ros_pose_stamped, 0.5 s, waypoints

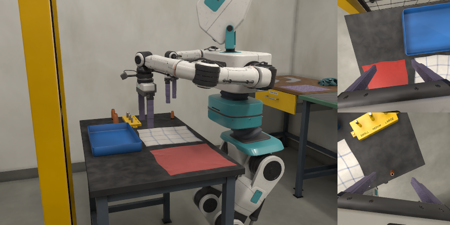R 197 -482 932, 0 -2 -100, -57 -82 2, 128. L 500 73 961, 0 0 -100, 0 -100 0, 128. Base. Camera 813 1323 1313, -31 -92 -24, -95 32 -1
right_pose: {position: {x: 0.1973, y: -0.4819, z: 0.9320}, orientation: {x: 0.954, y: -0.299, z: 0.001, w: 0.012}}
right_gripper: {position: 0.1280}
left_pose: {position: {x: 0.4997, y: 0.0732, z: 0.9611}, orientation: {x: 1.000, y: 0.000, z: 0.000, w: 0.000}}
left_gripper: {position: 0.1280}
base: {forward: 0.0000, left: 0.0000, turn_left: 0.000}

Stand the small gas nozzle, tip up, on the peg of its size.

right_pose: {position: {x: 0.1952, y: -0.4740, z: 0.9217}, orientation: {x: 0.954, y: -0.299, z: 0.000, w: 0.002}}
left_pose: {position: {x: 0.4997, y: 0.0733, z: 0.9610}, orientation: {x: 1.000, y: 0.000, z: 0.000, w: 0.000}}
